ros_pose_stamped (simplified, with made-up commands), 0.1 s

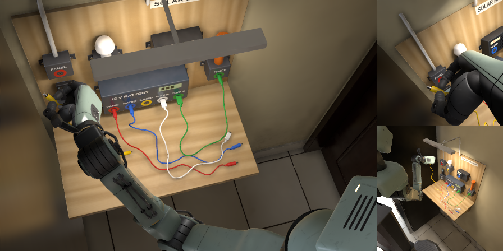R 735 143 1326, 74 39 -54, 42 -91 -8, 0, tips 23 42 129, 25 66 131, 8 54 76, -13 51 67. Base. Camera 134 317 2405, 29 -32 -90, -64 -76 7
pose: {position: {x: 0.7346, y: 0.1432, z: 1.3258}, orientation: {x: -0.862, y: -0.169, z: -0.457, w: 0.137}}
gripper: {position: 0.0000}
thumb: {thumb_x: 0.0226, thumb_y: 0.0419, thumb_z: 0.1290}
index: {index_x: 0.0248, index_y: 0.0659, index_z: 0.1312}
middle: {middle_x: 0.0082, middle_y: 0.0541, middle_z: 0.0755}
ring: {ring_x: -0.0134, ring_y: 0.0514, ring_z: 0.0669}
base: {forward: 0.0000, left: 0.0000, turn_left: 0.000}

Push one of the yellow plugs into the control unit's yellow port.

pose: {position: {x: 0.7300, y: 0.1482, z: 1.3547}, orientation: {x: -0.852, y: -0.120, z: -0.495, w: 0.122}}
thumb: {thumb_x: 0.0229, thumb_y: 0.0476, thumb_z: 0.1267}
index: {index_x: 0.0258, index_y: 0.0602, index_z: 0.1282}
middle: {middle_x: 0.0082, middle_y: 0.0543, middle_z: 0.0757}
ring: {ring_x: -0.0134, ring_y: 0.0511, ring_z: 0.0672}
base: {forward: 0.0001, left: 0.0000, turn_left: 0.000}
